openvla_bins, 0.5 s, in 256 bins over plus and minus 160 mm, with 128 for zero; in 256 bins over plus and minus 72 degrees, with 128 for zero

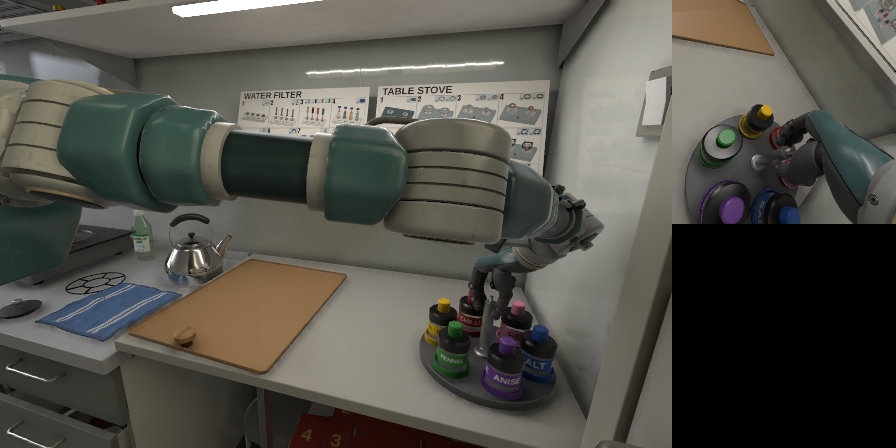R 294 161 631, -1 96 26, -26 -26 93, 22, tips 15 29 124, 24 66 125, 7 65 125, -9 40 66, -21 39 59. Base. Camera 1303, 0 -96 -27

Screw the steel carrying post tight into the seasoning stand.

128 128 128 128 144 132 41 128 126 128 128 123 128 128 124 128 128 128 128 128 128 128 128 128 128
